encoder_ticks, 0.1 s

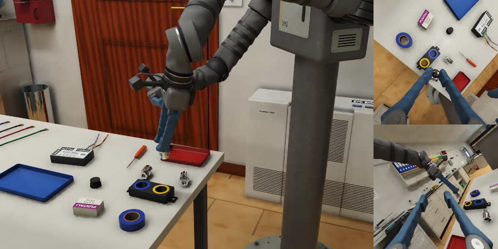R joints 35 7 -39 73 -72 57 -77, 571 161 191, 9 98 19, 89 1 -46, 46. L joints 108 -17 126 79 59 81 92, 646 323 138, 18 -22 -96, -13 -97 19, 18. Camera 857 1177 549, -28 -88 -39, -95 31 -3
2443,2123,1600,2882,1234,2701,1171,46,3276,1853,3486,2952,2724,2972,3098,18

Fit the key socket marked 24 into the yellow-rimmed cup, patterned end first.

2441,2125,1601,2886,1236,2704,1170,46,3243,1841,3510,2999,2886,2805,2938,0
